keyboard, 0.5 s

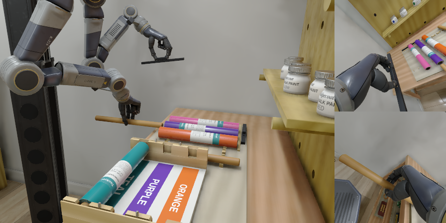R -163 361 1025, 2 100 6, 30 -7 95, 18, tips 15 31 124, 23 63 126, 6 64 125, -10 43 56, -22 41 51. L -27 101 1189, 17 98 -4, -96 18 22, 37, tips 14 -22 124, 23 -78 126, 6 -69 125, -10 -43 55, -22 -42 50. Base. Camera 395, 1 29 96, 100 -2 0

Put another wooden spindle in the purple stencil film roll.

R> d20 r1 s9 x14 L> x15
